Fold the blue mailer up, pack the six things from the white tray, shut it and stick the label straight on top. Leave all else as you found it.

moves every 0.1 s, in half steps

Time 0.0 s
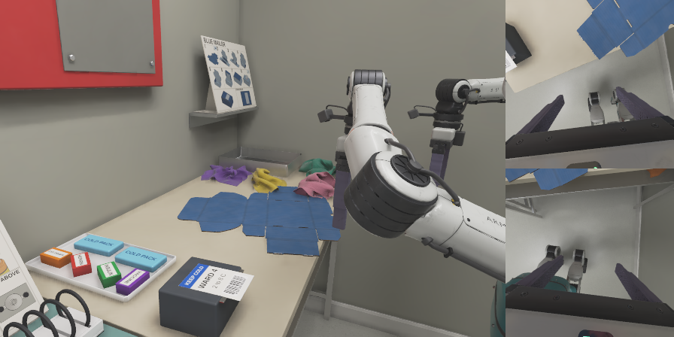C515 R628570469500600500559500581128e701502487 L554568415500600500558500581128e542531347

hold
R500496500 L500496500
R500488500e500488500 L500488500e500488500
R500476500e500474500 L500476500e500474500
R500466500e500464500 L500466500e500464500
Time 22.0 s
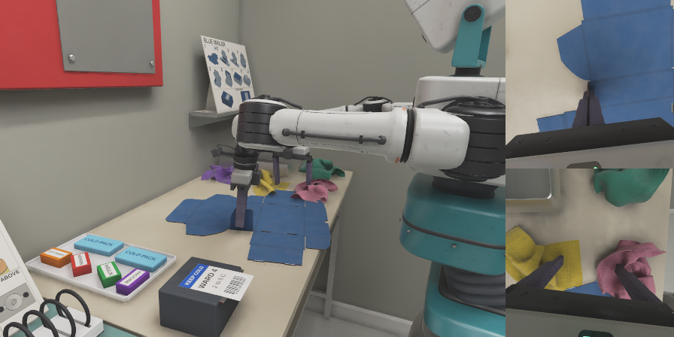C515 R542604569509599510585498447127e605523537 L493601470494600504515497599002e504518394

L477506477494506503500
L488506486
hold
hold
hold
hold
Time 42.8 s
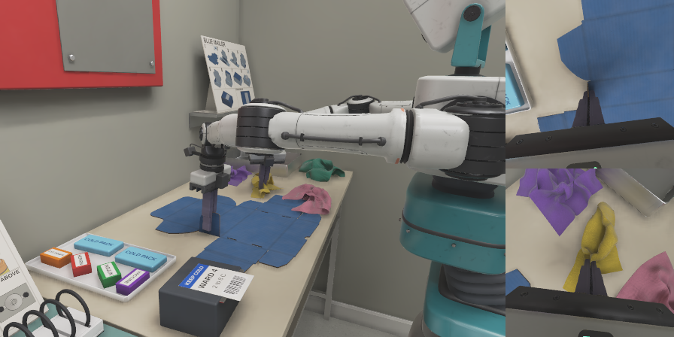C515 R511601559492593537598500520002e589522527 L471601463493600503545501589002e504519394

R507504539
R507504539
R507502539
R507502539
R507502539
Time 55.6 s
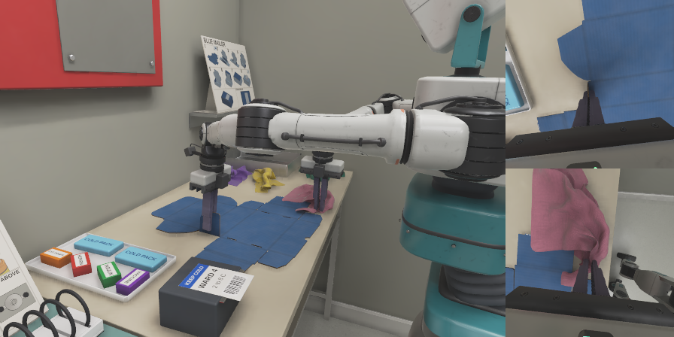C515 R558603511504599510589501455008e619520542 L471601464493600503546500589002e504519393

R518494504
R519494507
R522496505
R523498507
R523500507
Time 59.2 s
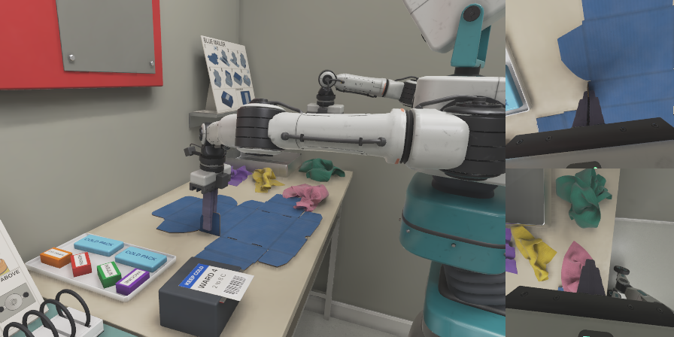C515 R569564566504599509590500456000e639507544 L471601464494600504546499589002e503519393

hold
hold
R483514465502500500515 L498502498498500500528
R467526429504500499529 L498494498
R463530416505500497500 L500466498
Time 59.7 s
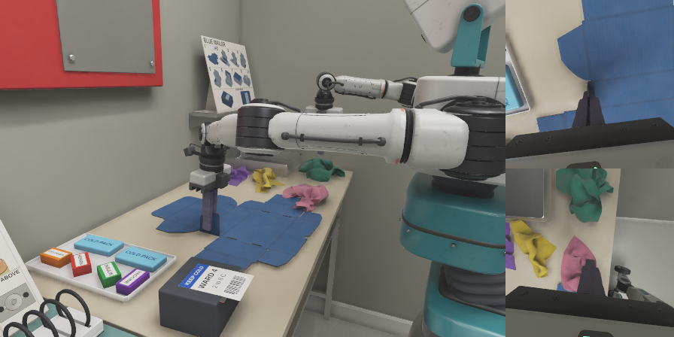C515 R565567558505599511590501456000e637508544 L471601464494600503546500589013e503519393

R463530416503502496540 L500432500
R463528418502502498527 L500416502
R463528418502500498520e454500496 L508422501500504500516
R463528418504500499500e448498493 L548448503500522500500
R463530418504500499515e443502490 L592472505500544500519
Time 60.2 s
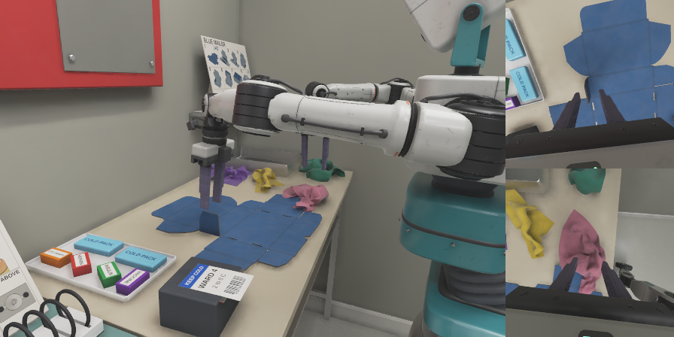C515 R555575535508599516589500455058e624508543 L475582464494600504552500585046e502509390

R463530418502500498500e435504485 L618490506500554500500
R465530420502500498511 L618506506500556500505
R468534427502500498500 L586540504498542498500
R472540440502500498500 L548572503498522498500
R483550463 L520588501
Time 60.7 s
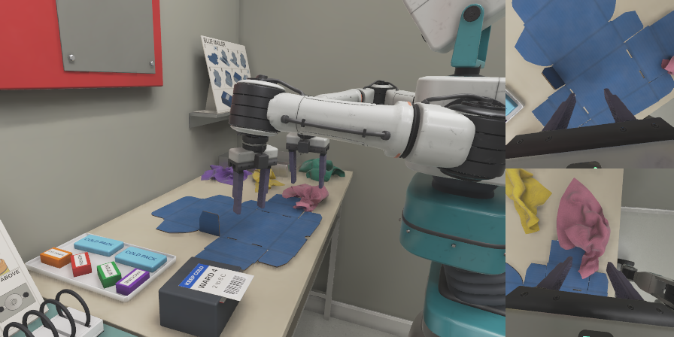C515 R547585514510598519589500455084e606511537 L500589466495600506582501558070e502511387

R492552487 L506584501500502498500
R500534498 L502558500
L500532500
L500520500
L500520500
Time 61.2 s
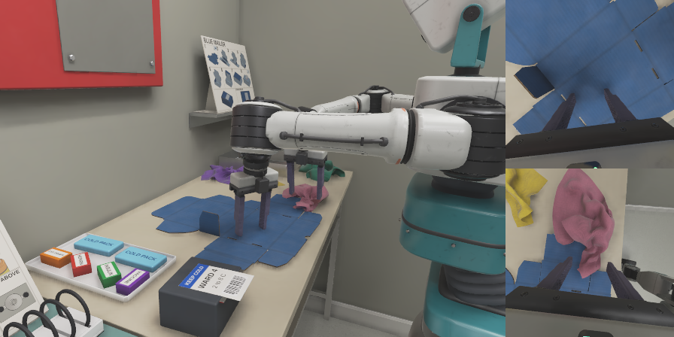C515 R546592513510598519589500455084e604514537 L501603466496600506582500557070e502519389

L500520500
L500522500
R498502500 L500524500
hold
hold
hold
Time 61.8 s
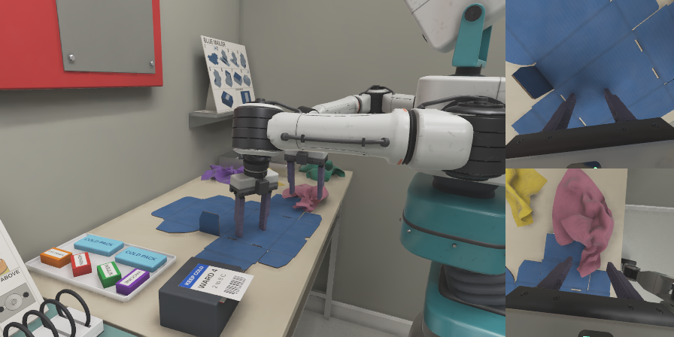C515 R546592512509598519589500455084e604514537 L501604466496600506582500557070e502519389

hold
L500524500
hold
R495502503
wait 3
R503516505494500503496
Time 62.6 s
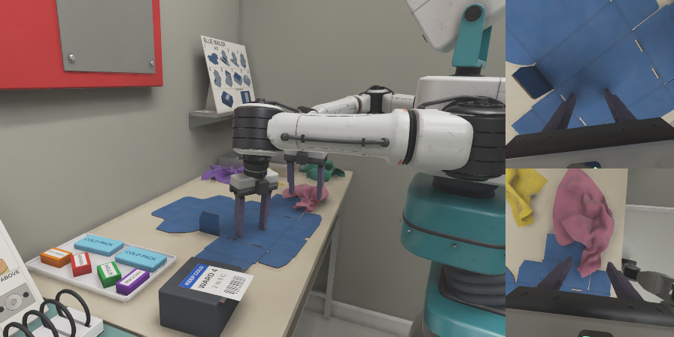C515 R546592513509598518589500455084e604514537 L501604466496600506582500557070e502519389

R509530507489500507492
R513536510487500508500
R509534507487500506500
R505528505492500503500
R500524502496500501500
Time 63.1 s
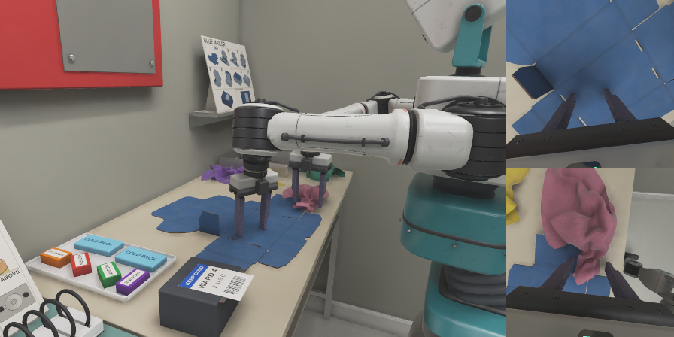C515 R549600514504600508589500455076e613519540 L501604466496600506582500557070e502519389

R498524502
R498522502500500500484
R500512500
R506506497500500500484
R509506495
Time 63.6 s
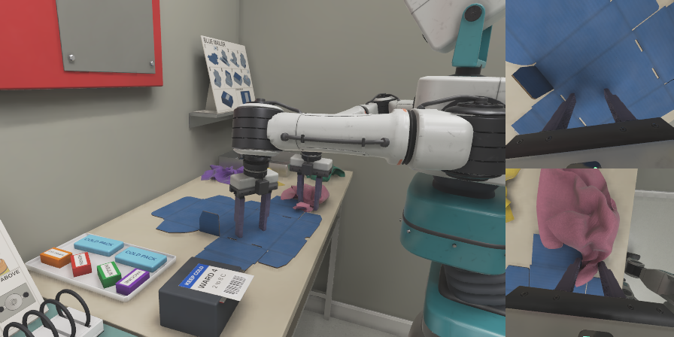C515 R549603514503600508589501455045e613521541 L501604466496600506582500557070e502519389

R508504497498500498490
R508504497498500498483
R508504497500500498490
R509506495500500498490
R508508497498500498490
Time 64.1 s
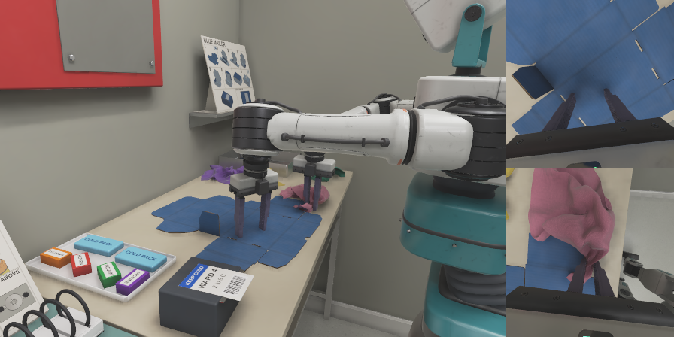C515 R551604513503600508589501455019e615521541 L501604466496600506582500557070e502519389

R506508499498500498491
R506508497500500498492
R505506497500500500495
R504504499
R502504500
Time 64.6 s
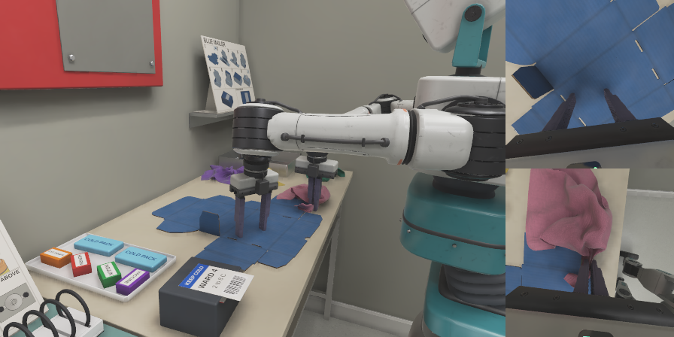C515 R553604512503600508589501455005e616521541 L501604466496600506582500557070e502519389

R502504500
R504504499
R504502499500500498490
R510502497
R517500496
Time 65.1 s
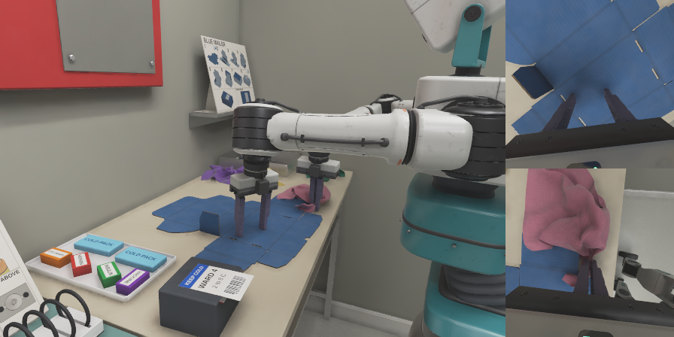C515 R555604511503600509589501454005e617521542 L501604466496600506582500557070e502519389

R523500495
R523500495e516494504
R521500495e514490504
R521498497
R523498495
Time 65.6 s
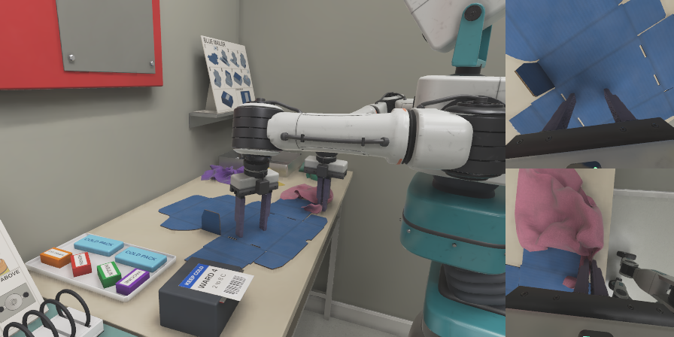C515 R561603510503600509589502454005e621520543 L501604466496600506582500557070e502519389

R523498497
hold
hold
R506502503
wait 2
R504502503 L496518497500498500473
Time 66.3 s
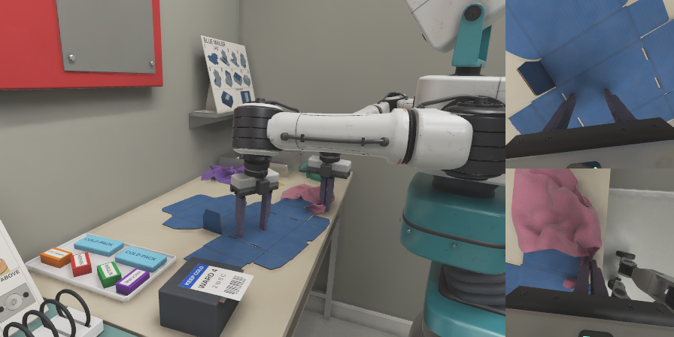C515 R563603509502600508589502454005e623520543 L501604466496600506582500557070e502519389

R501500492505494505500 L496492497
R497498479510490514500 L497460504502500502460
R492494471511488520500 L506444533507506505460
R490494468511488520500 L511454564511510506460e513476534
R490496470511488520500 L516474589515514508464
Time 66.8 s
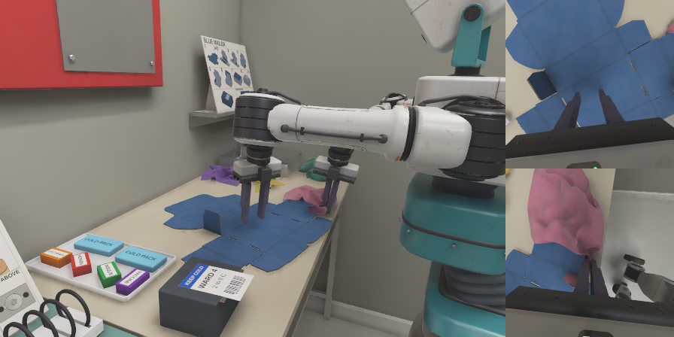C515 R562602504491598515591514461005e623520543 L502596471494599509584500554045e503514392

R490498472510488517500 L518488601517516510479
R494498483507492511500 L520492604517518510500
R499500494501496504500 L520494604517518510496
L520496606519516511500
L520494606519516511492
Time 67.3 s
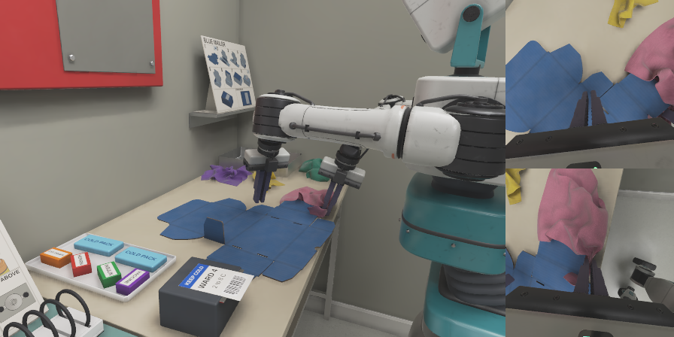C515 R561602500480596519591526469005e622521543 L507592501487596526592501539008e512516409

L520496604519518511500
L519506596517516510500
L511532566513510508500
L505554535508506503500
L500548512
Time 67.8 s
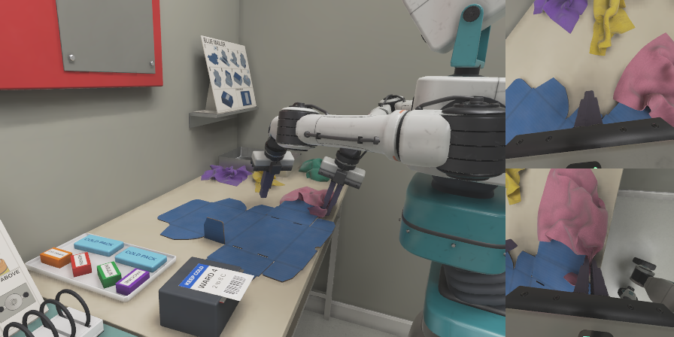C515 R561602500480596519591526469005e622521543 L511598522485591539596504528000e524524422

L499528504
L498518500502500502500
L500518500
L500520498
L500518500
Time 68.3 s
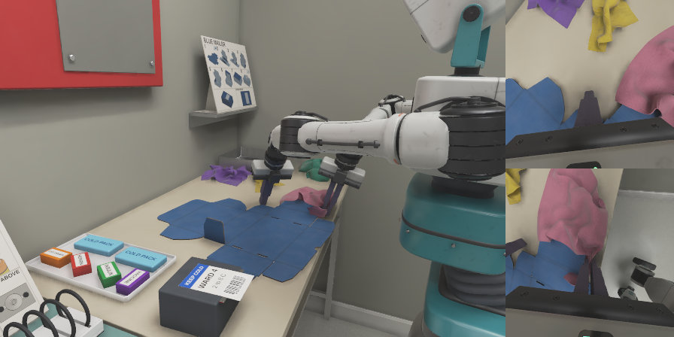C515 R561602500480596519591526469005e622521543 L511603523484590540596505528000e525527422

L500518500
hold
hold
hold
hold
L500482500498500500514
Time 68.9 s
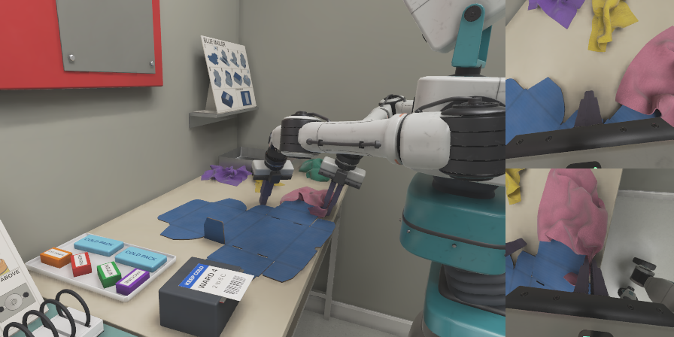C515 R561602500480596520591526469005e622521543 L511603522484590540596505528000e525527422

L500446500498500500516
L500418500
L497416492500498498522
L482430467497490495500
L466448439493480493504
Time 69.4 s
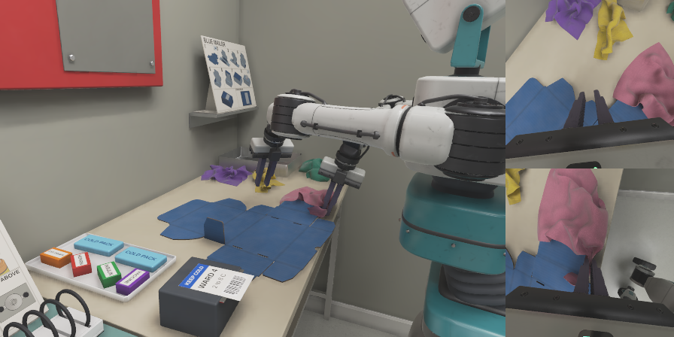C515 R561602500480596519591526469005e622521543 L508584518484591537594503533026e520516419

L453468415489474490500
L447486400487468488503
L444494393488466486500
L444496391486466486504
L444494393486466488500
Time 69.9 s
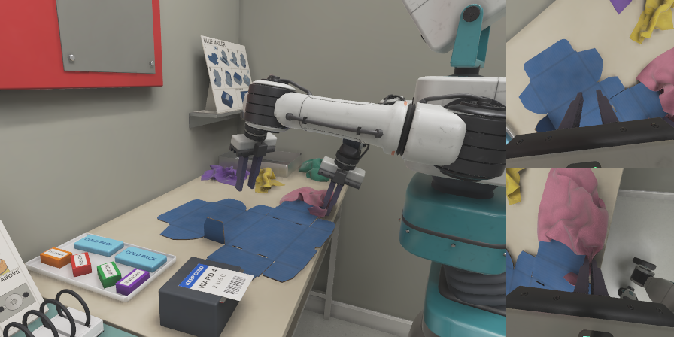C515 R561602500480596519591526469005e622521543 L494580490485596522580498560033e508510401

L444496393486466488503
L444496391486466488500
L446496394487468488503
L448496396487468488500
L453502405487470488500e487494450
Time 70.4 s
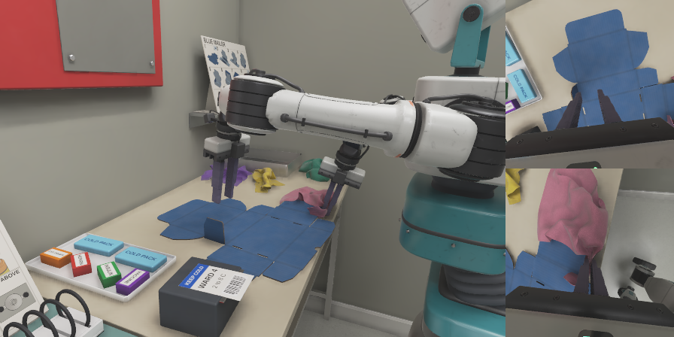C515 R561602500480596519591526469005e622521543 L479578461491599508557498582039e501508383

L467520435491478493500e492502471
L483538465494488497500e495512489
L494530485
L497508495498500500504
hold
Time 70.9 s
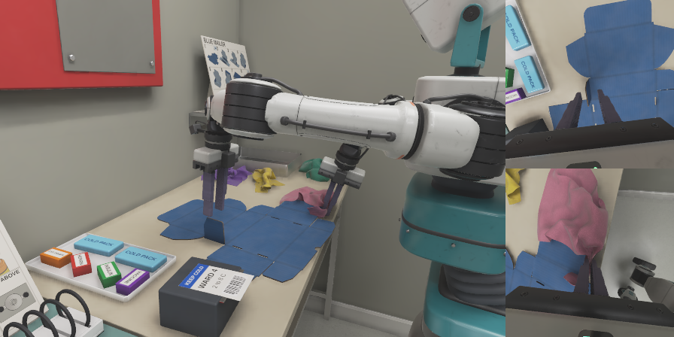C515 R561602500480596519591526469005e622521543 L476584453494600504551500586039e499509378

hold
hold
L500502500500500500497
hold
L500500500
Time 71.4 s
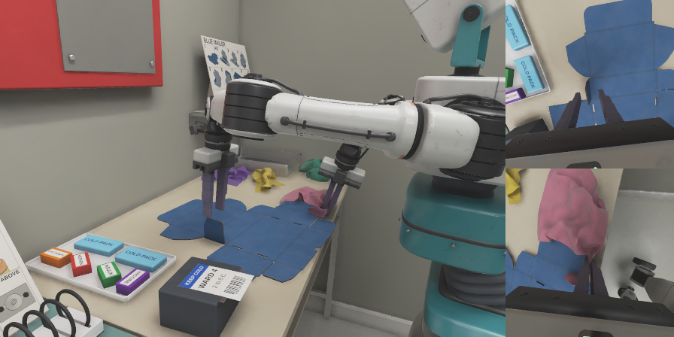C515 R561602500480596519591526469005e622521543 L476584453494600503551500586041e499509379

hold
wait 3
L502498500
hold
hold
hold
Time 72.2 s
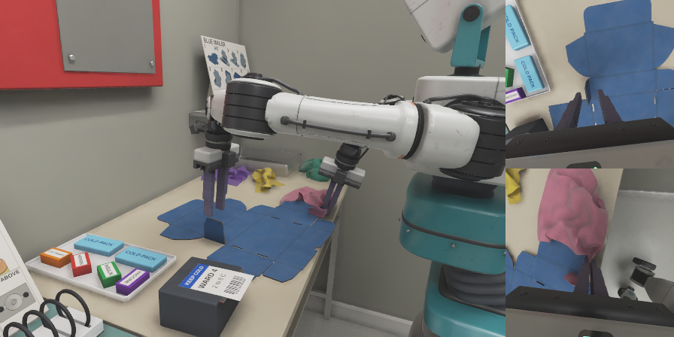C515 R561602500480596519591526469005e622521543 L476584453494600503551500586040e499509379

L500528498500500500495
L498554498500500500492
L498562498
L498554500
L500548500
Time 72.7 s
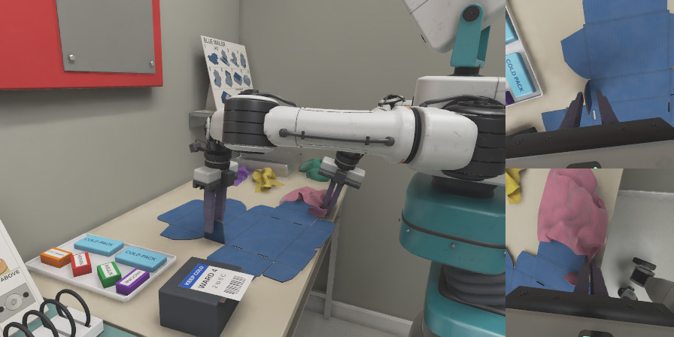C515 R561602500480596519591526469005e622521543 L476597453494600503551500586032e499515379

L500540500
L500522500
L500508500
hold
L500500500500500500468
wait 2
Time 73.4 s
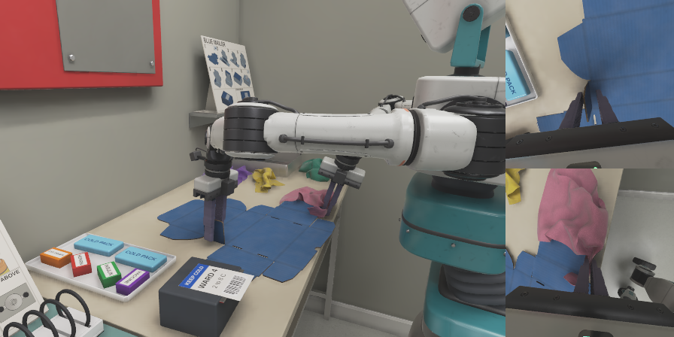C515 R561602500480596519591526469005e622521543 L476601453494600503551500586032e499518380

hold
hold
hold
hold
hold
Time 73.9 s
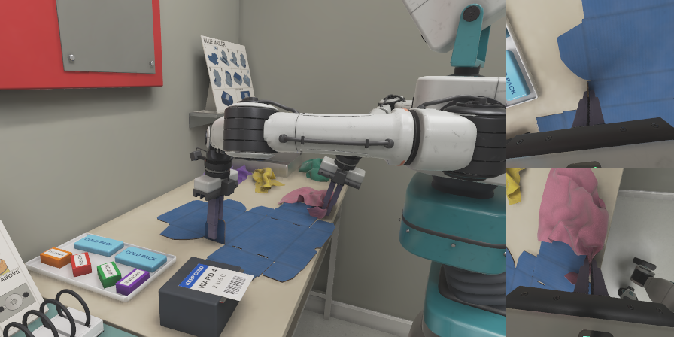C515 R561602500480596519591526469005e622521543 L476601453494600503551500586002e499518380

hold
hold
R502500500
R509500505
R517500510
R521500511
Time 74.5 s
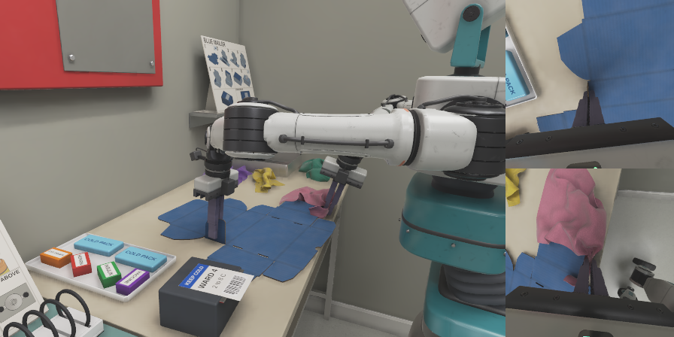C515 R562602501479596519591526469005e624521543 L477601453495600504552499586002e499518380

R522500513
R524500515
R528502516
R530504516
R532504517 L483500490
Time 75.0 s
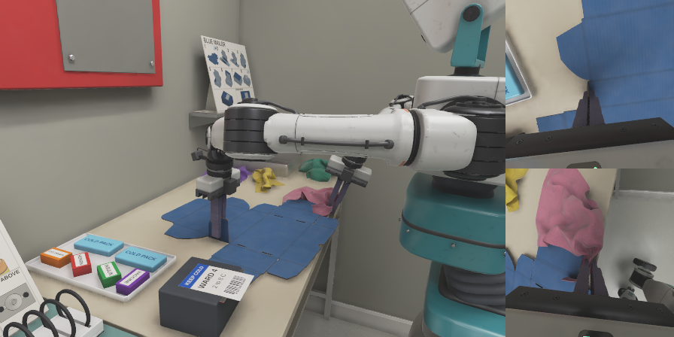C515 R566602504477596518591528469005e632521544 L479601455497600505552497586002e499518380

R536504519
R537504521
R537504521
R540506520
R534506517
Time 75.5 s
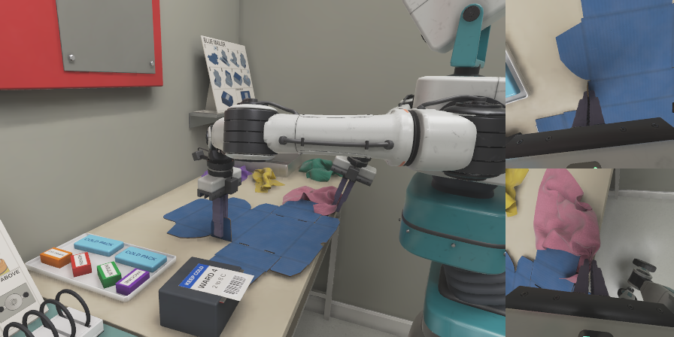C515 R570601506475595517590529469005e641521545 L480601455499600507551495586002e499519380

R528506514
hold
hold
hold
R514506504
R503506494
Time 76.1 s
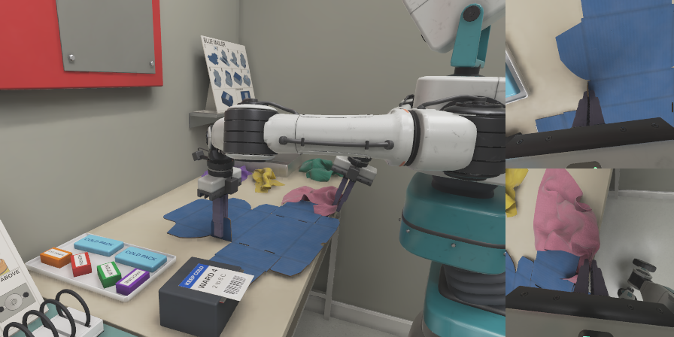C515 R570601506475595517590529469005e640521545 L480601455499600506551495586003e499519380

R495506489e450496499
R489504488
R488502486503500494500
R484502484 L487500494
R480502483 L487500504
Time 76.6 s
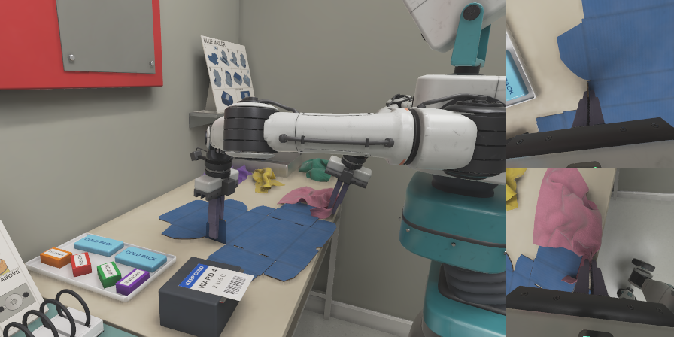C515 R565602502479596519591527469004e628521544 L477601453495600504552499586002e499518380

R478502483 L488500514500496502500
R485500494 L491500519500494502500
R494500503 L491498519
R497500510 L491498519502494500500
R497500510 L491500521502492500500
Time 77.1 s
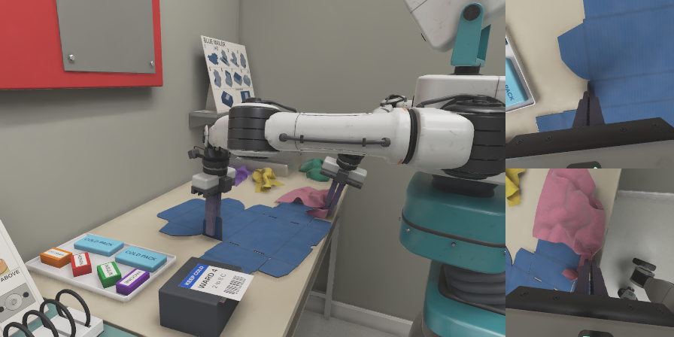C515 R562602501479596520591526469004e624521543 L474601458494600503551500586002e501519385

R497500510 L491500521500490500500
R497500510 L491500521
R499500510 L491500519502492502500
R499500508 L492500517502492502500
R499500504 L492498511
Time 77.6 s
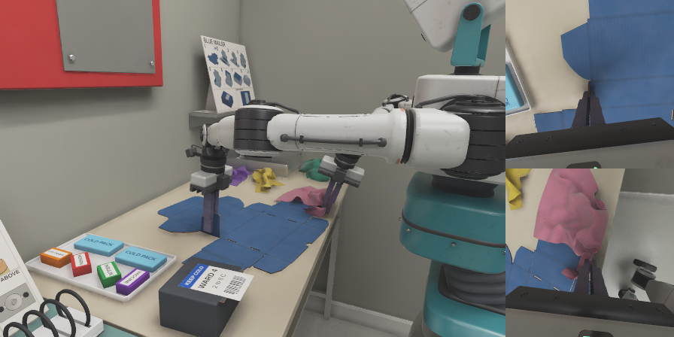C515 R561602504479596520591526469004e626521544 L472601462494600503548500588004e503520392

hold
R500500500
hold
L498500502500494500500
hold
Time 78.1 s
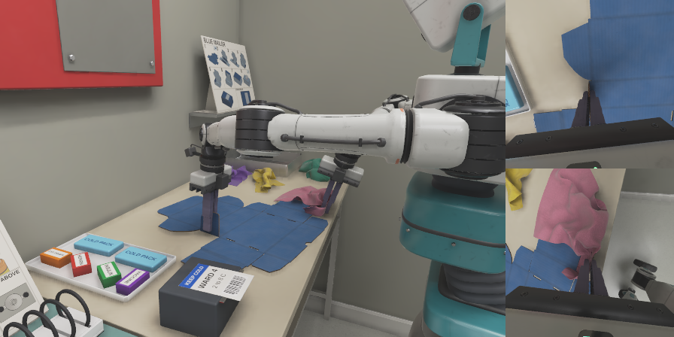C515 R561602504479596520591526469004e626521544 L471601463494600503548500588004e503520393

hold
hold
R495500509
R489500523
R488500529
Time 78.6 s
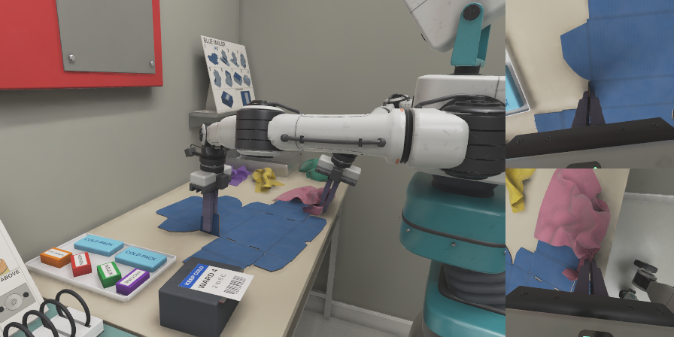C515 R559602506479596520591526469004e626521544 L471601463494600503547500588004e503520393

R488500529
R486500526
R486502526
R488502529
R488500527
